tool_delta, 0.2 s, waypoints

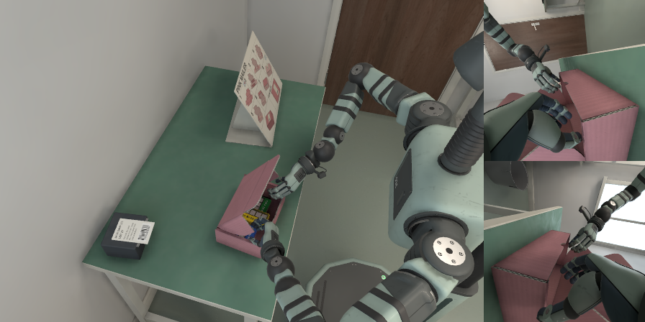R 110 956 695, -76 64 12, -29 -17 -94, 60, tips 14 -4 104, 18 69 105, 3 68 105, -11 69 102. L 42 955 532, -62 63 47, -47 17 -86, 24, tips 13 -17 105, 17 -54 105, 3 -54 105, -10 -55 102. Base. Camera 1830, 0 76 65, 100 0 0

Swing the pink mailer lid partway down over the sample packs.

R500500500500500500507t499500500i500506500m500507500r500507500 L500500500500500500499t500500500i500501500m500500500r500500500 B500500500
